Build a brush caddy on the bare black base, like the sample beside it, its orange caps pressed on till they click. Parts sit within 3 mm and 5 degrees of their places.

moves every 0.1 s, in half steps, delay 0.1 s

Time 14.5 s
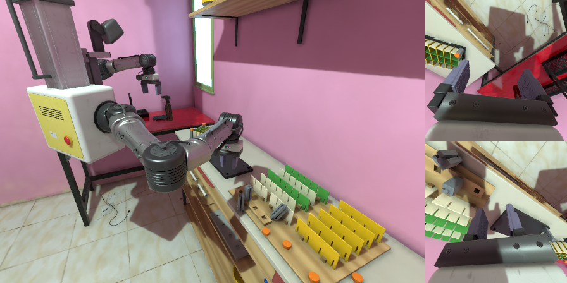C524 R519606419500600500405500532037e470564354 L408556550500600500411500546094e330523570

R535502398500470500500e454504471
R531502407500470500500
R526510424500472500500
R519528447499482497500
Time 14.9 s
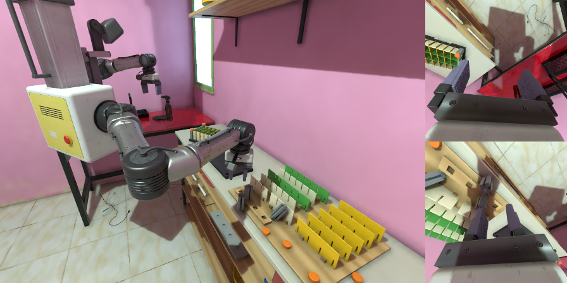C524 R525606400499600501401499511037e462564349 L408557550500600500411500546094e330523570

R512544466
R504542484
R501530496
R502514501500500500500
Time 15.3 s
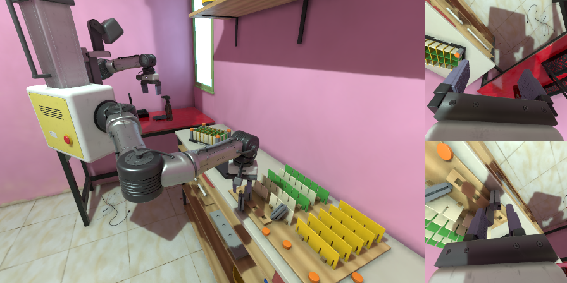C524 R527614396500600500400500508037e460565348 L408557550500600500411500546094e330523570

hold
hold
hold
R499514502e500508500
R501528503500502500500e505514504
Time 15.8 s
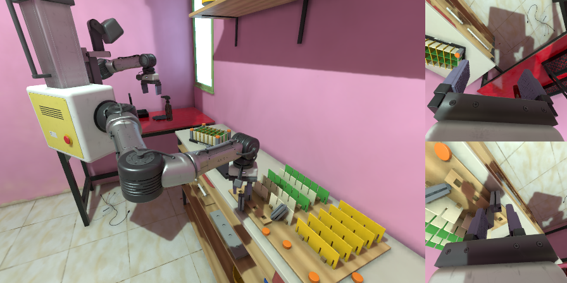C524 R527615396500600500400500508037e460565348 L408557550500600500411500546094e330523570

R499540502
R499542502
R500538500
R500524500
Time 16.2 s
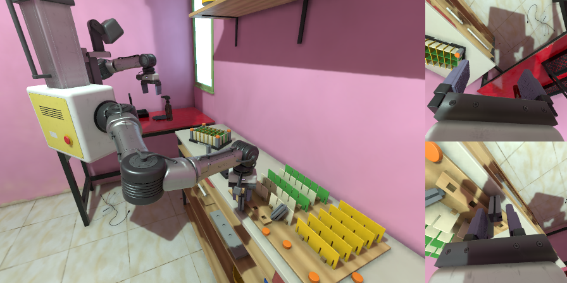C524 R527623396500600500400500509037e461567349 L408557550500600500411500546094e330523570

R500512500
hold
hold
R500500500500500500463
hold
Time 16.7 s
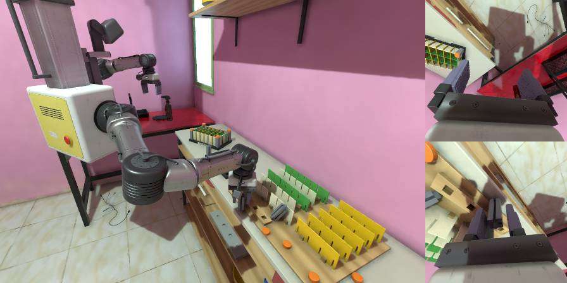C524 R527625396500600500400500509037e461568349 L408557550500600500411500546094e330523570

hold
hold
hold
hold
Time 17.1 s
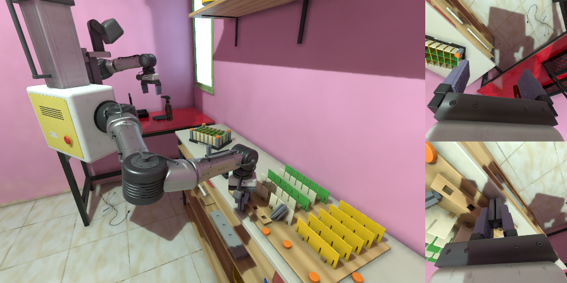C524 R527625396500600500400500509021e461568349 L408557550500600500411500546094e330523570

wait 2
R500482500
R500460500e498498499
R501436498
R501422498
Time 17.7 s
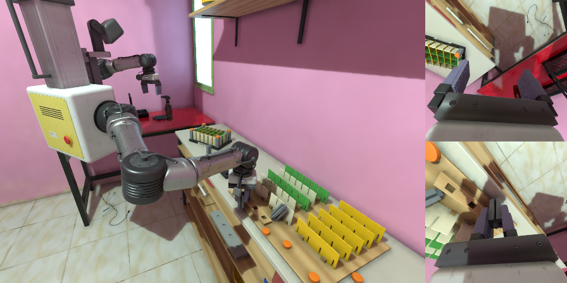C524 R527622396500600500400500509021e461567349 L408556550500600500411500546094e330523570

R500410500e501480498
R500404504e509482504
R500412526499496502500e522486511
R499428551500492500500e532468517 Le500500500
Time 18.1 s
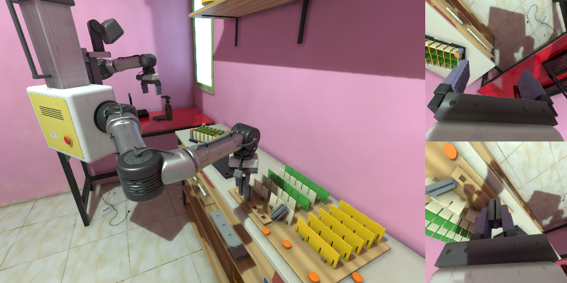C524 R527602396500600500400500509021e462563349 L408557550500600500411500546094e330523570

R498458581500488500500e544460524
R496486602500486500500
R496500613500486500500
R494502616502484501500
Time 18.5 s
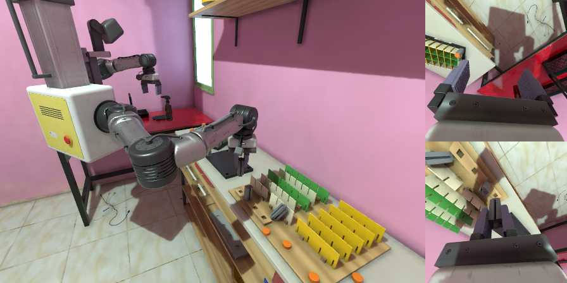C524 R526594414500600500400500500021e472557356 L408556550500600500411500546094e330523570

R493500614502484501500
R494500612500484500500e569504564
R496500611500486500500e566506567
R496500613500484500500e565504574
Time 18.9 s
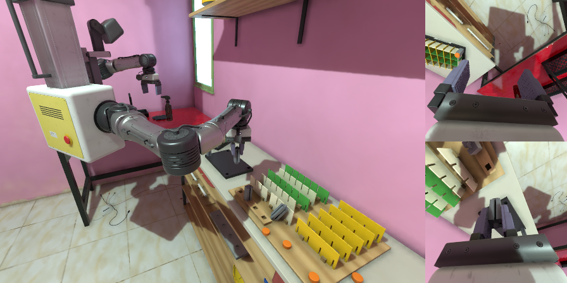C524 R525594437500600500401500489021e486557368 L408557550500600500411500546094e330523570

R496500613500484500500
R496500613500484500500
R494500612500486500500
R494500612500486500500
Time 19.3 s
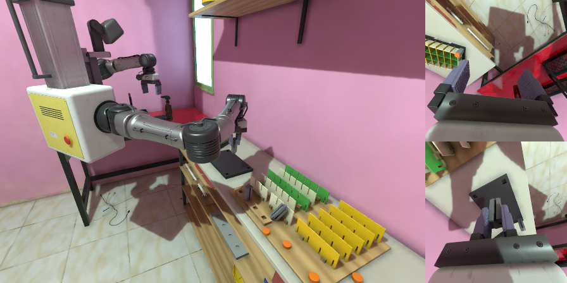C524 R524594460500600500402499478021e498557386 L408556550500600500411500546094e330523570

R494500612502484501500
R496500613502484501500
R496498613501484498500
R495498614501484498500
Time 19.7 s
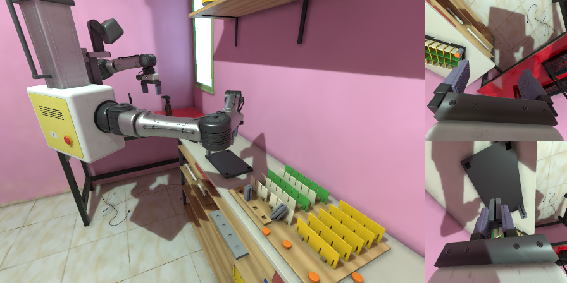C524 R523594483499600500405499468021e506558406 L408557550500600500411500546094e330523570

R494500612500484500500e520496605 Le500500500
R494504610500486500500
R495520593501488498500
R497544572501490498500
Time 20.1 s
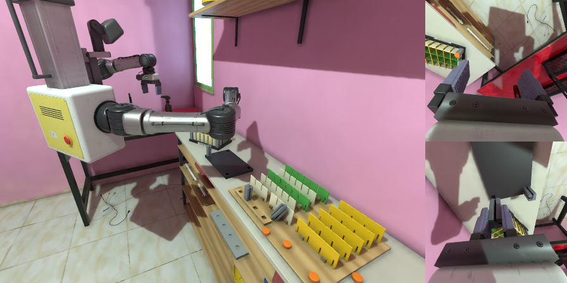C524 R521595506499600500409499458021e510558428 L408557550500600500411500546094e330523570

R497568540
R498582514
R500582500
R501570496
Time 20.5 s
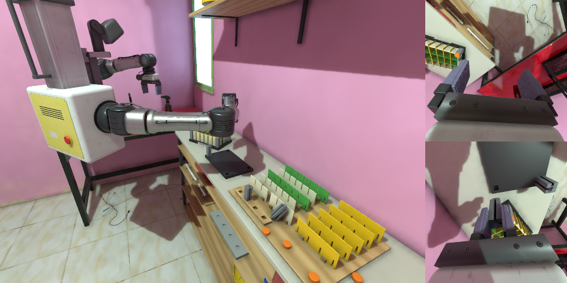C524 R521609513500600500411500455021e510563432 L408557550500600500411500546094e330523570

R501550498
R500532500
R500514500
hold
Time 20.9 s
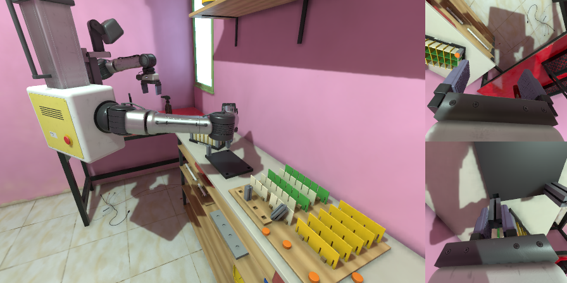C524 R521618513500600500411500455021e509565432 L408557550500600500411500546094e330523570

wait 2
R500500500
R500502500
R501504498499500502500
R501508498
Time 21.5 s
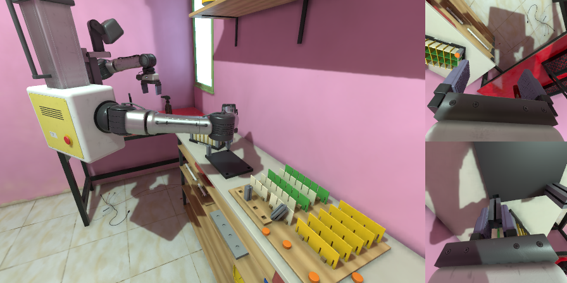C524 R521619513500600500411500455021e509566432 L408557550500600500411500546094e330523570

R500510500
R500510500
R500510500
R500510500
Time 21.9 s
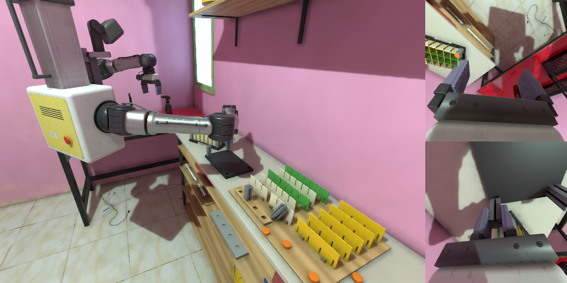C524 R521621513499600499411499455021e509566433 L408557550500600500411500546094e330523570

R500510500
R500508500
R500508500
R500510500
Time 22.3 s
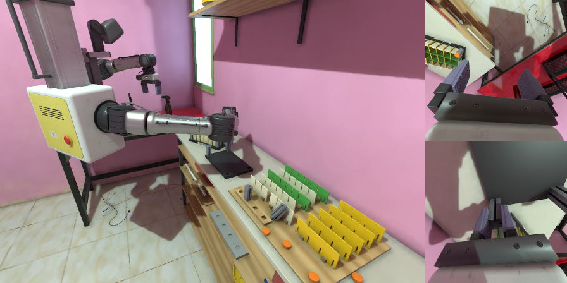C524 R521622513499600500411499455021e509567433 L408557550500600500411500546094e330523570

R500510500
R500508500
hold
R500502500
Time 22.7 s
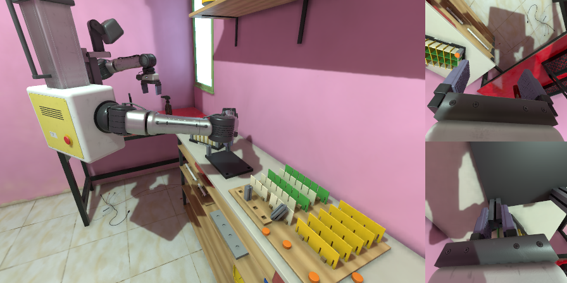C524 R521624513499600500411499455021e509567433 L408557550500600500411500546094e330523570

hold
hold
R500502500500500500513
hold
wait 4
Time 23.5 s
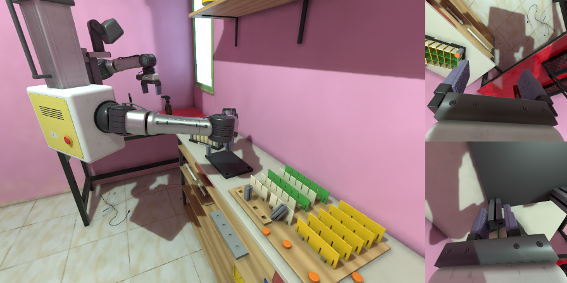C524 R521624513499600500411499455034e509568433 L408557550500600500411500546094e330523570

hold
hold
R500480500e501488498
R500458500e501482496
R502432501e502472494
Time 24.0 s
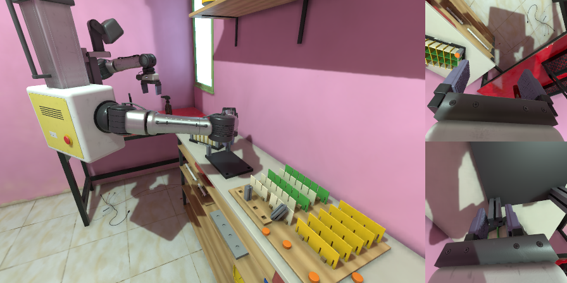C524 R521620513499600500411499455034e509566432 L408556550500600500411500546094e330523570

R502420494500498500500
R507422473500494500500
R514444445498488499500
R521470416498482499500
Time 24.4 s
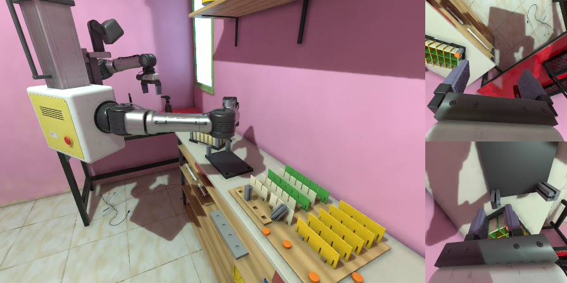C524 R522607509500600500412500452034e510562430 L408556550500600500411500546094e330523570

R525490396499476497500
R529500386499476497500
R529500385499474497500
R529500386499474497500
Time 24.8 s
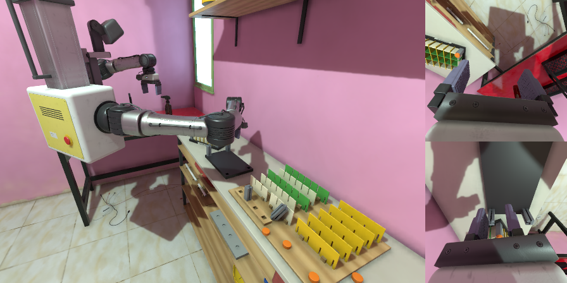C524 R527605488502600499421501439034e508560412 L408557550500600500411500546094e330523570

R529502386499476497500
R529502386499476497500
R529500386500476496500
R529500386500474496500
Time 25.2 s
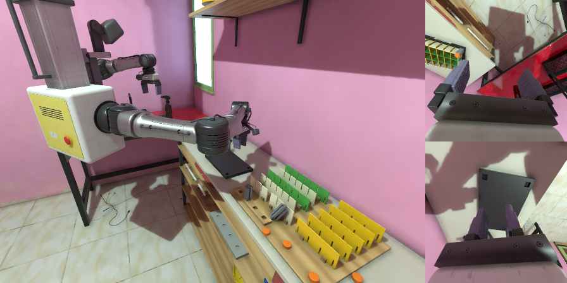C524 R533605465504600499433502426034e501558392 L408557550500600500411500546094e330523570

R530500387499474497500
R530500389499474497500e452494427
R528500388501476498500e452500433
R529500386501476496500
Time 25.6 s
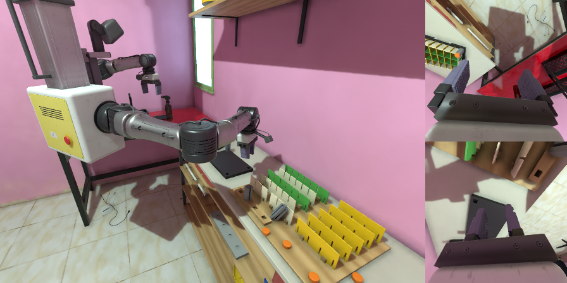C524 R539605442506600500448504415034e492556376 L408556550500600500411500546094e330523570

R529500386500474496500
R529500386500474496500
R528500388501474496500
R529500386501476496500e459504462
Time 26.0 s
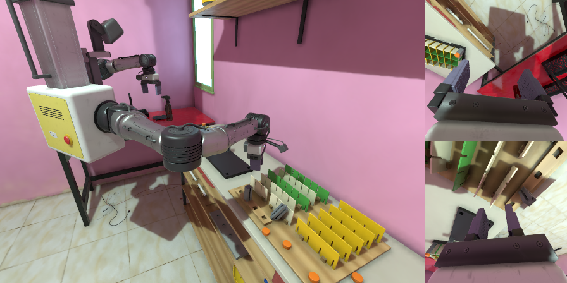C524 R546605416509600503466506406034e480555362 L408557550500600500411500546094e330523570

R530500387501476498500
R529500386501474498500
R529502391501474496500
R524512404500478496500
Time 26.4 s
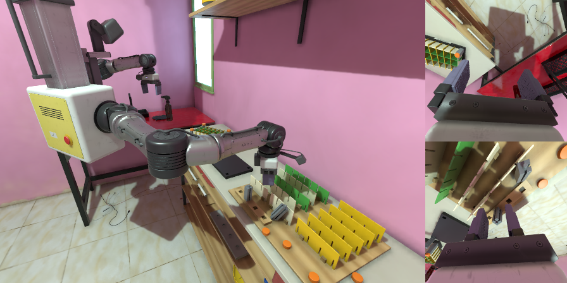C524 R552605393510599506483507402034e473556356 L408556550500600500411500546094e330523570

R519526421500482496500
R511546452501488498500
R506558479
R503550497e505518504 Le500500500
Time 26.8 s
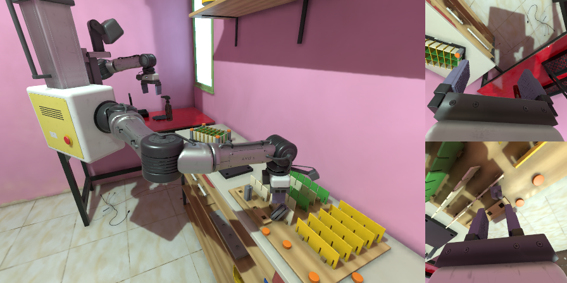C524 R555613381510599507492508401034e472558355 L408557550500600500411500546094e330523570

R500534500498500499500
R499516502
hold
hold
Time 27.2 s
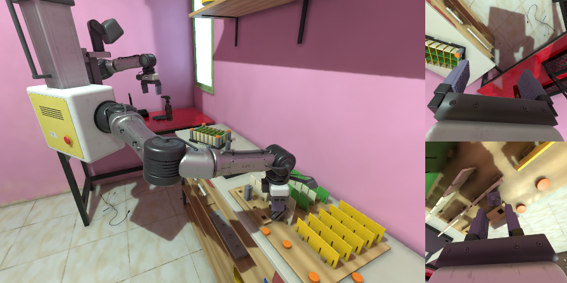C524 R555618382511599506492507401034e472559356 L408557550500600500411500546094e330523570

hold
R501514498
R501528498
R502540501
R504542501
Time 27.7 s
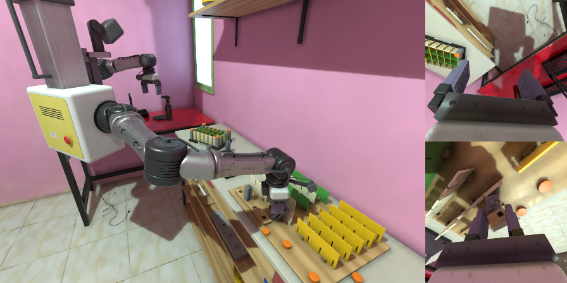C524 R555623382511599506492507401034e473560356 L408557550500600500411500546094e330523570

R504534501
R504522501
R501512503
hold
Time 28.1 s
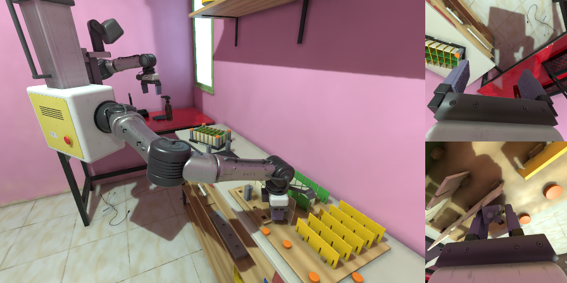C524 R556628382511599506492507401034e474562358 L408557550500600500411500546094e330523570

R500500500
R501500498500500500466
hold
R500500500
hold
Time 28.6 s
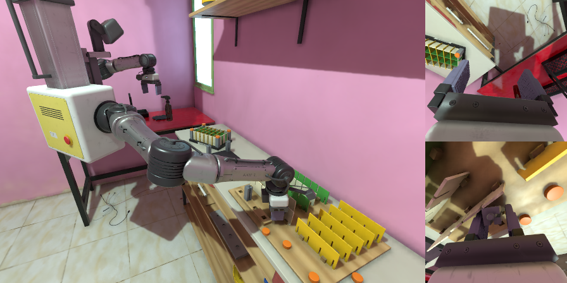C524 R556628382511599507492507401034e475562358 L408557550500600500411500546094e330523570

hold
hold
hold
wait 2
R500480500
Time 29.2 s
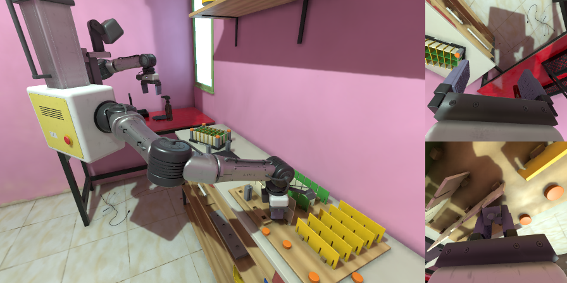C524 R556628382511599507492507401022e475562358 L408557550500600500411500546094e330523570

R500458500
R500432500
R500416500e490486492
R500402500
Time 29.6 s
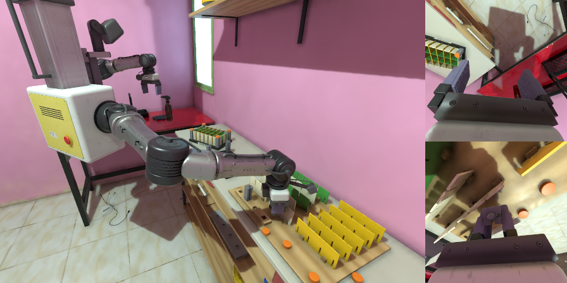C524 R556618382511599506492507401022e473559356 L408557550500600500411500546094e330523570

R500402506500502500500
R498422527498510495500
R496448552497518490500
R492476579496526488500
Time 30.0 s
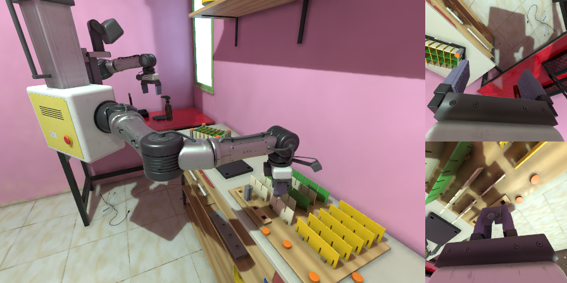C524 R555600385514599505488507401022e472555356 L408557549500600500411500546094e330523570

R491492598495532485500e518496514
R490500606493536484500e528496522
R490500606493538484500e536498529
R489500603491538485500e546500540
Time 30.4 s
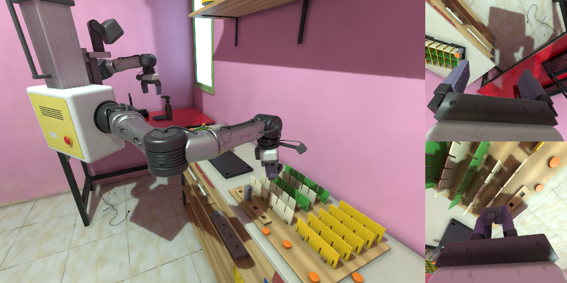C524 R553598405524597497466505406022e477553359 L408557550500600500411500546094e330523570

R489498603491536485500
R489498603488536487500
R489500603488536487500
R487500602488536487500
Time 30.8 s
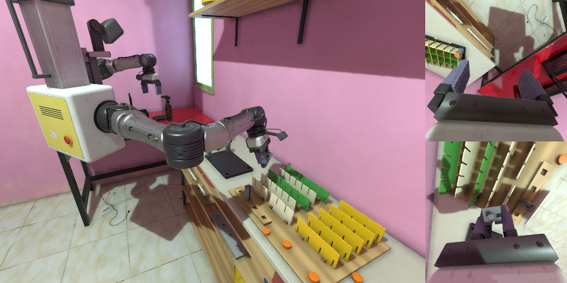C524 R551598423530594484446503416022e485554367 L408557550500600500411500546094e330523570

R487498602487538488500
R484498604487538490500
R487498602485538490500
R486500600484536491500
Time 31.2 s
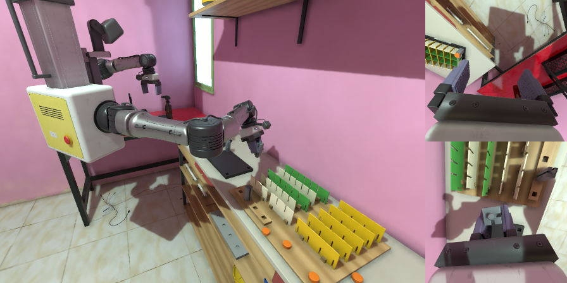C524 R548598444532589468426502432022e498556385 L408557550500600500411500546094e330523570

R486502594484534491500
R487522575487528495500
R492546553493518497500
R496572526496508499500
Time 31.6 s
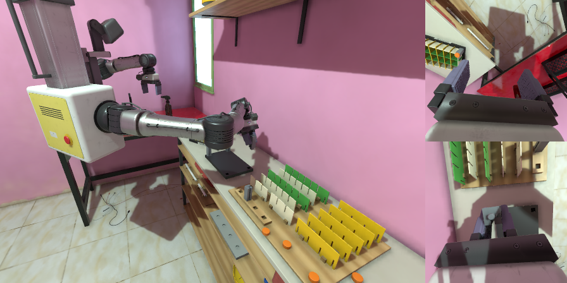C524 R545600464526583450412500453022e507562411 L408556550500600500411500546094e330523570

R499586508
R498588499
R499578497
R500556500
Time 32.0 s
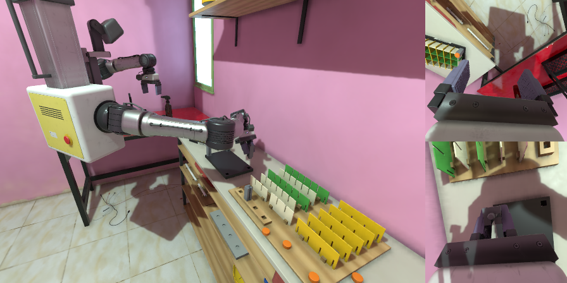C524 R545615466526582449411500455022e508566413 L408557550500600500411500546094e330523570

R500534500
R500514500
R500504500
hold
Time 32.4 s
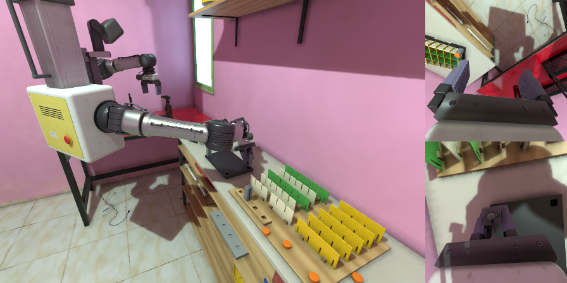C524 R545624466526582449411500455022e508568414 L408557550500600500411500546094e330523570

hold
R500502500500502500500
R500504500498502499500
R500506500498502499500
R499508502e501496503
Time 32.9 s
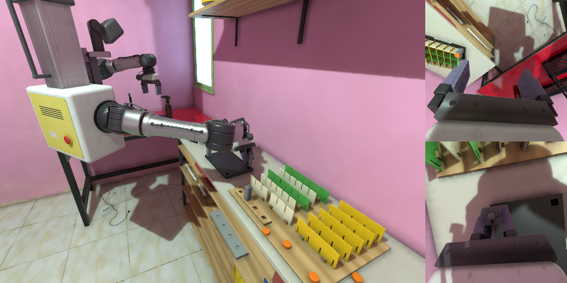C524 R545624466526582448410500455022e508568415 L408557550500600500411500546094e330523570

R499510502
R500510500
R500510500
R500510500
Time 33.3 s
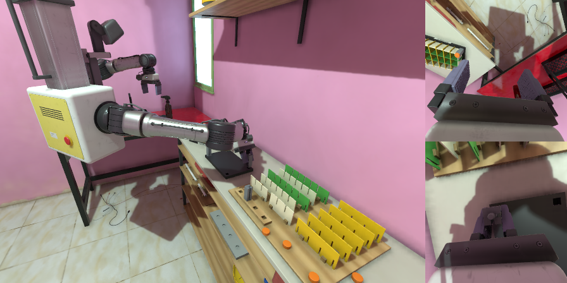C524 R545626466526582448410500456022e508568415 L408556550500600500411500546094e330523570

R500510500
R500510500
R502510501
R502510501
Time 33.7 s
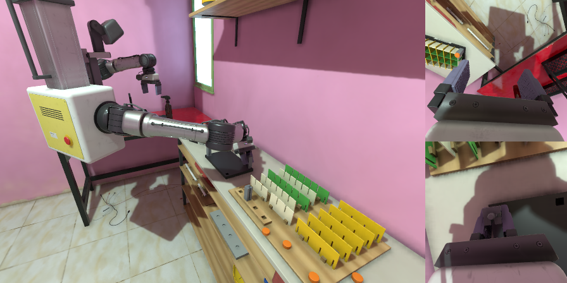C524 R544628466526582448410500456022e508569416 L408557550500600500411500546094e330523570

R502508501
hold
hold
R500500500
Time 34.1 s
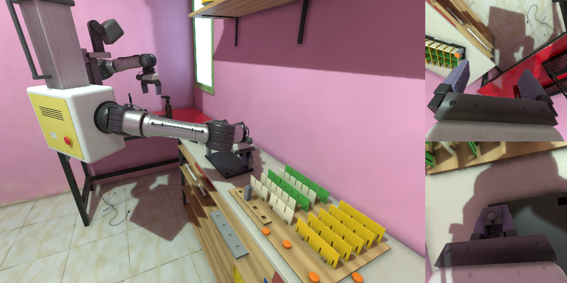C524 R544629466525582448410500456022e508569416 L408557550500600500411500546094e330523570

hold
hold
hold
R502500501500500500512
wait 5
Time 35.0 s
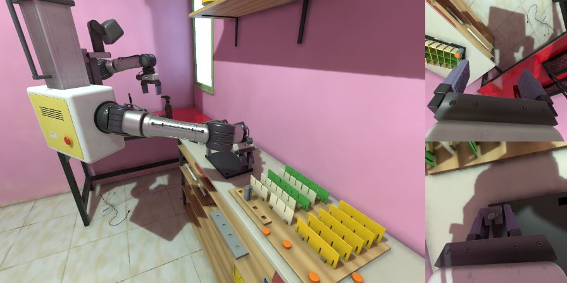C524 R545629467526582448410500456034e508569416 L408557550500600500411500546094e330523570

R498500499
hold
hold
hold
R500482500
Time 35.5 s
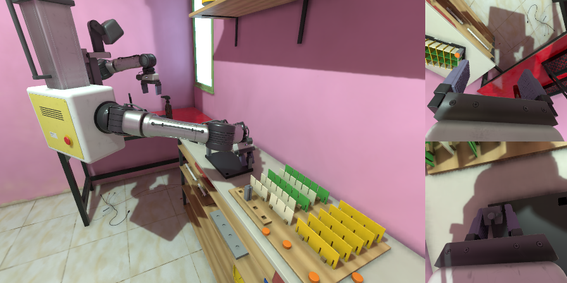C524 R545629466526582448410500456034e508569416 L408557550500600500411500546094e330523570

R500460500
R502434501
R501416498
R500404494
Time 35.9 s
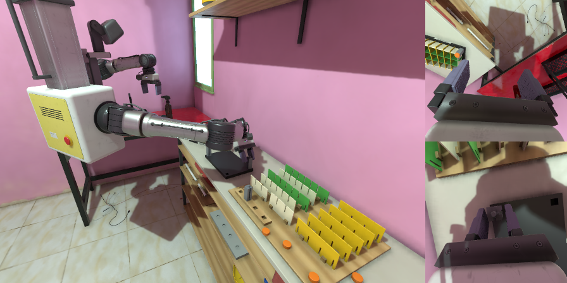C524 R545620467526582448410500456034e508566414 L408557550500600500411500546094e330523570

R497404486500502500504
R494434476504514501500
R493466469509526504500
R492490462511534504500
